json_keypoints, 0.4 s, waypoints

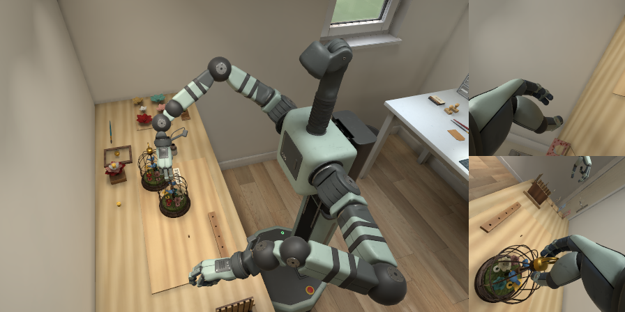R 552 -154 213, 0 0 -100, 19 98 0, 31, tips 12 18 105, 20 61 105, 6 61 105, -9 34 56. L 531 328 303, 42 2 -91, -88 27 -39, 32, tips 12 -17 104, 20 -62 105, 6 -62 105, -8 -33 55. Base. Camera 579 655 1113, -24 -66 -71, -95 30 4
{"right": {"points": [552.2, -154.1, 333.2, 547.5, -179.0, 213.2, 556.9, -129.3, 213.2], "thumb": [12.4, 17.7, 104.6], "index": [19.9, 60.9, 105.1], "middle": [5.6, 61.0, 104.9], "ring": [-8.7, 33.6, 55.6]}, "left": {"points": [481.2, 325.6, 412.0, 508.1, 335.3, 292.6, 554.0, 321.4, 313.2], "thumb": [12.4, -17.0, 104.2], "index": [19.8, -61.8, 105.4], "middle": [5.6, -61.9, 105.4], "ring": [-8.4, -33.5, 55.3]}, "base": [0.0, 0.0, 0.000]}

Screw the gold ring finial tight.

{"right": {"points": [552.4, -152.7, 331.9, 569.0, -172.3, 212.0, 536.3, -133.3, 211.9], "thumb": [12.3, 17.9, 104.6], "index": [19.9, 61.2, 105.1], "middle": [5.1, 60.9, 104.9], "ring": [-8.8, 33.8, 55.1]}, "left": {"points": [481.1, 326.1, 411.9, 508.0, 335.8, 292.4, 554.0, 321.9, 313.1], "thumb": [12.5, -16.9, 104.2], "index": [19.8, -61.9, 105.4], "middle": [5.5, -61.8, 105.5], "ring": [-8.4, -33.4, 55.3]}, "base": [0.0, -0.1, 0.000]}
